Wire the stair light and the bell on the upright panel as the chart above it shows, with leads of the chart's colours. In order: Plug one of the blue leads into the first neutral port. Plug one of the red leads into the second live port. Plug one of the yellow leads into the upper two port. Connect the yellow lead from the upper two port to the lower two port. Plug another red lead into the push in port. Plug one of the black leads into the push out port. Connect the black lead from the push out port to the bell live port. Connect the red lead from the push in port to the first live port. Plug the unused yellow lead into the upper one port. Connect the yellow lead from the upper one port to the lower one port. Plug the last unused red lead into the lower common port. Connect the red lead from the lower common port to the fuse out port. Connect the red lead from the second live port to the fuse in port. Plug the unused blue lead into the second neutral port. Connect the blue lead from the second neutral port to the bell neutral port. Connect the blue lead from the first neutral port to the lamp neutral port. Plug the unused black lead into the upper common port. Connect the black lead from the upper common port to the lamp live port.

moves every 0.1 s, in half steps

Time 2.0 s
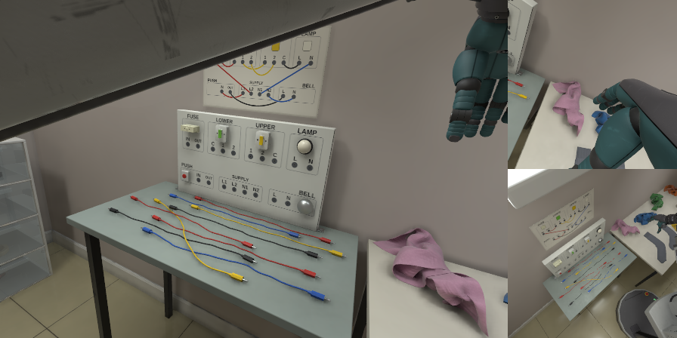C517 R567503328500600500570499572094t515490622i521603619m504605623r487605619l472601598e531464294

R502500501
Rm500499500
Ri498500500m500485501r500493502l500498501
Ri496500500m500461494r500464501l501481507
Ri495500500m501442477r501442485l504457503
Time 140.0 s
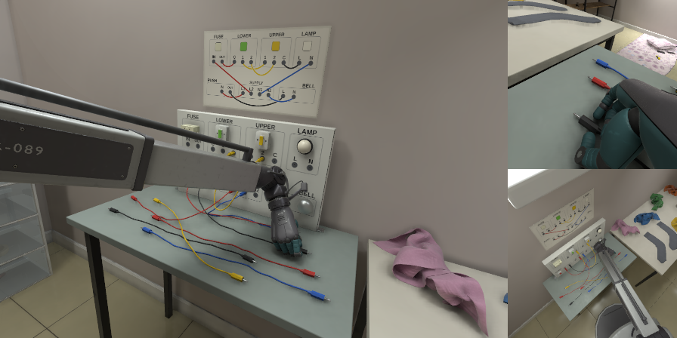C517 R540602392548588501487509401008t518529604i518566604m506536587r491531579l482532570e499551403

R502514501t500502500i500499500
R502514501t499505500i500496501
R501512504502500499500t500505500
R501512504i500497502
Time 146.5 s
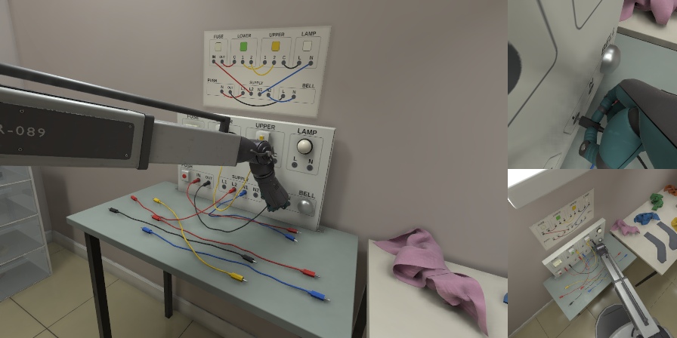C517 R519585433483580557584542467000t518536604i519557602m507533570r492529564l483531557e485531393

Rt502510495i502491495r500500499
R502500506t500502499i500498499r499500500l500500501
Rt500499500i499500500r500500501
Ri498501500
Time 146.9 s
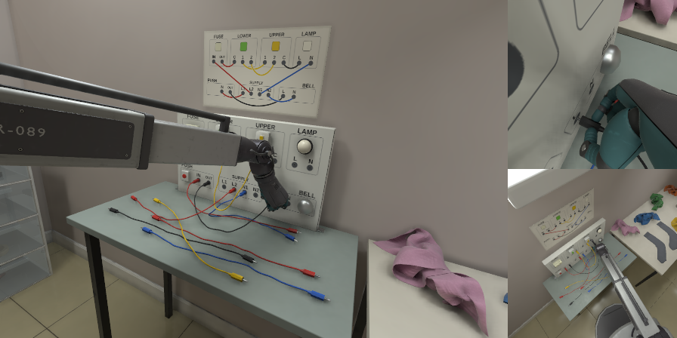C517 R519585433483580557584542467000t517535605i519559602m507533570r492529565l482531557e485531393

R501502502t501498500
R499504496t501498500i500501500r500500499
R496504493t501498500
R494506485t500498499i500501500
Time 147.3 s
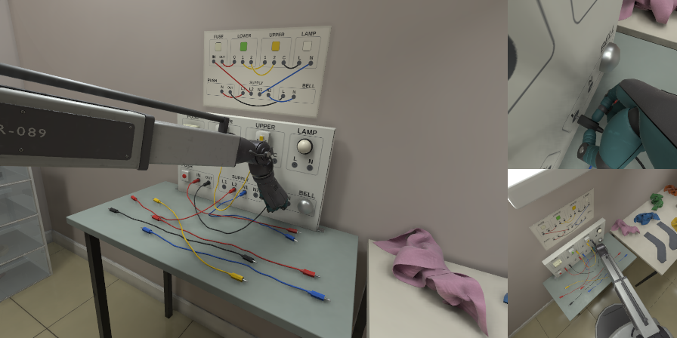C517 R518585433483580557584542467000t518533605i519560603m507533570r492529565l482531558e485532393

R493506483t500504498i500499501m499503516r499502512l500501513
R494506485t500508496i500496499m500502512r499501508l500501509
R495504491t501509496i501494498m500501504r499500502l501500503
Rt500500501i500500501m500503506r499501504l500502505
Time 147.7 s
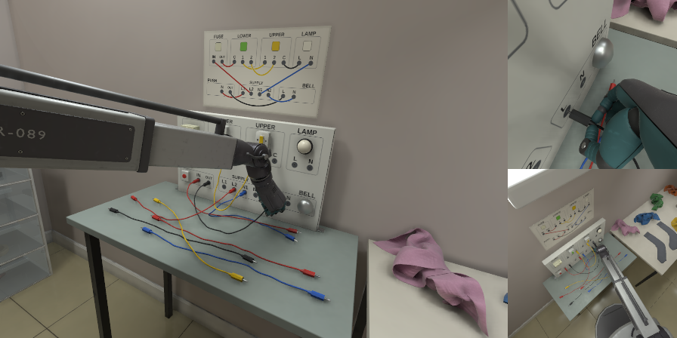C517 R517586430483580557584542467000t518539602i519557602m507534580r492530572l482531564e483532390

Rt500499501i500500501m500502505r500501504l500501505
R502500501t500504499i501495498m500501503r500501502l500501503
Rt501510495i502489494m500498496r500499496l501500497
Rt501511494i502489493m500498496r500499496l502499496
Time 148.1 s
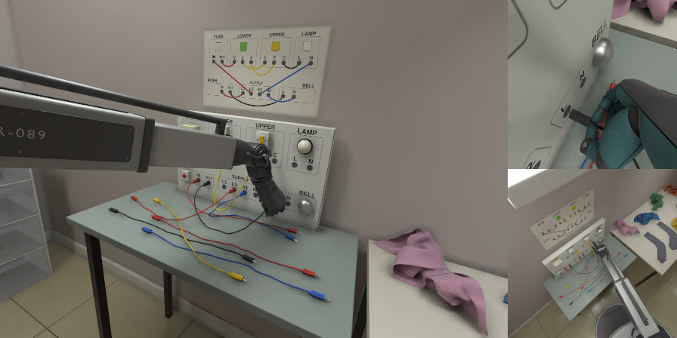C517 R517586430483580557584542467000t518539603i520555603m507535582r491531575l482532566e483532390

Rt501507497i501493496m500498496r500499496l502500496
Rm500499496r500499496l501500496
R503500503t501509496i501492495m500499496r500499496l501499496
R504500507t501509495i502491495m500499496r500499496l501499496
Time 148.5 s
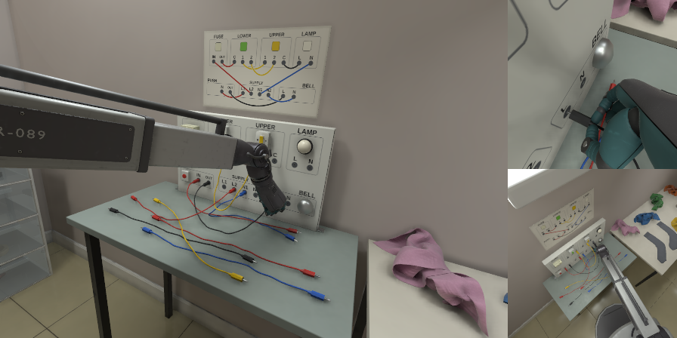C517 R517586430483580557584542467000t517540603i520555603m507533578r492529571l483531561e483532390

R503498510t502510494i502490494m500499496r500499496l501500496
R504498513t502512493i502489493m500499496r500499496
R504500515i503489492m500499496r500500496
R507500517m500500496r500500496l500500499
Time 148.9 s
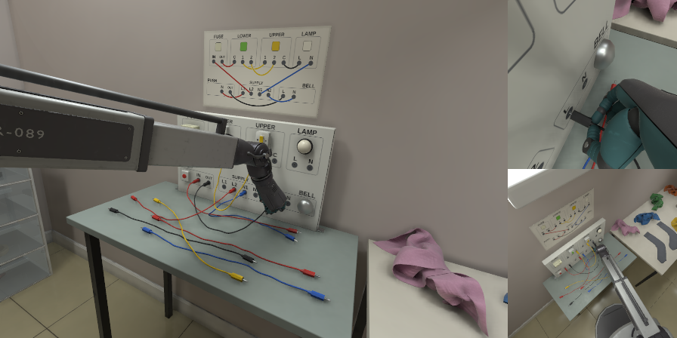C517 R518586431483580557584542466000t516540603i519555603m507532573r492529567l484531558e484532391

R507500519
R506500519
R504502515m500500498r500500497
hold
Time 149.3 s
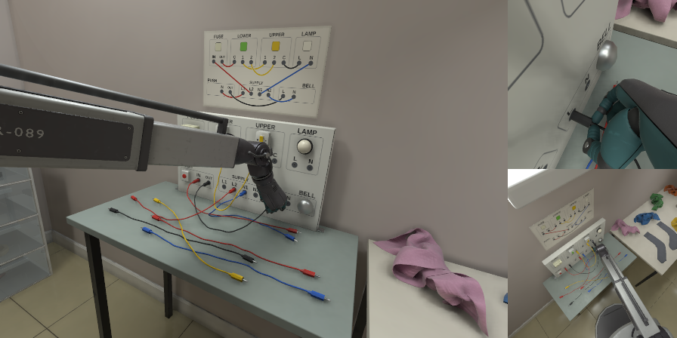C517 R518586432483580557584542466000t516540603i519555602m507532571r492528565l483531557e484532392

hold
R501502504t503510494i502490494m500500501r500500499
R498502494t503504499i501496498m500500503r500500503l501499504
R498502494t501495501i499505502m500502511r500501506l500501507
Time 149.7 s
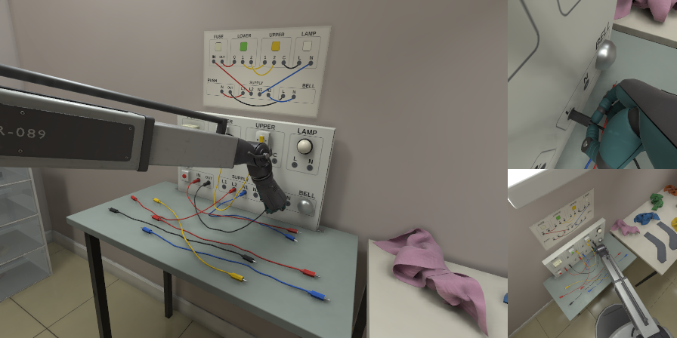C517 R518586431483580558584542467000t518540603i520556603m507532572r492528567l483530558e484532391

R498498494t500491501i498510503m499504514r499503512l499502512
R497494488t499490501i498510502m499503512l499502511
R499492482t500498501i500502501
R503490474495504497500t500502500i500497499m500501503
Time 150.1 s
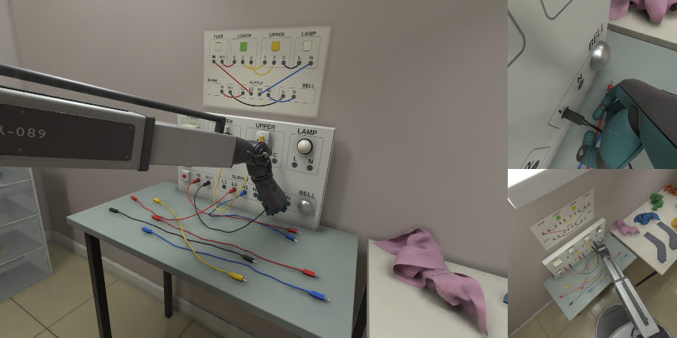C517 R517585428483580557584542466003t517532604i518564605m506535585r491531578l482532569e483531389

R509490466492506494500m500501502
R521492459487510491500
R534498453484514488500t500501500i500499500l500500501
R547508447479516485500
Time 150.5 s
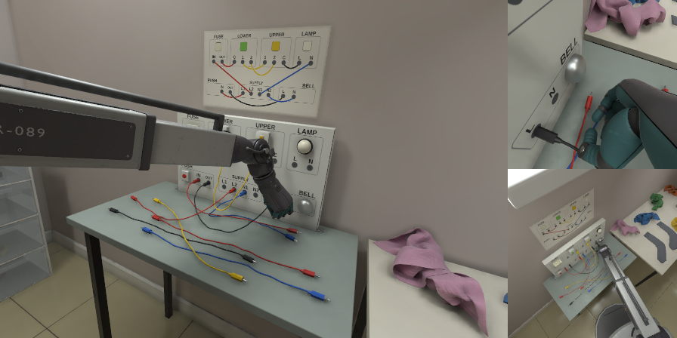C517 R523584418494587549584531455000t517535604i518561604m506536587r491532578l482532570e483530386

R555516445477516484500
R559522450477518484500
R554526457479518485500
R543528469482514487500
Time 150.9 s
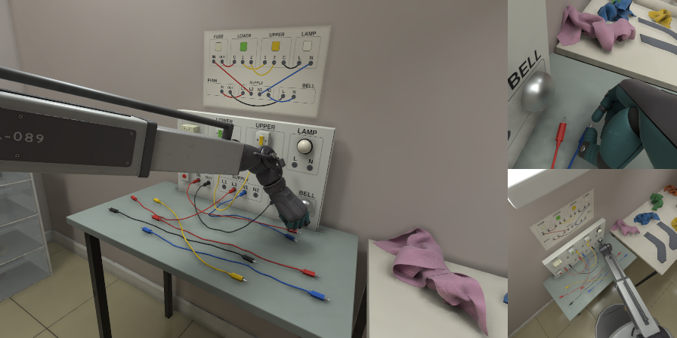C517 R535589407509593535580514441000t517535604i518561604m506536587r491532578l482532570e488535387

R532528481484512488500
R521526492490508493500
R512522499493504496500
R506512500
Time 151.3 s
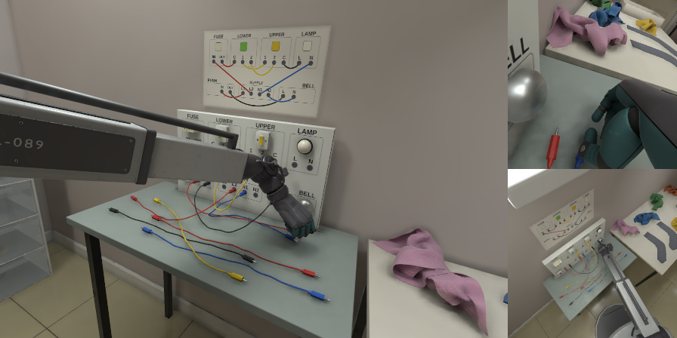C517 R539594405516595527577505437000t517535604i518561604m506536587r491532578l482532570e490541390

hold
R500500500500502500500
hold
hold
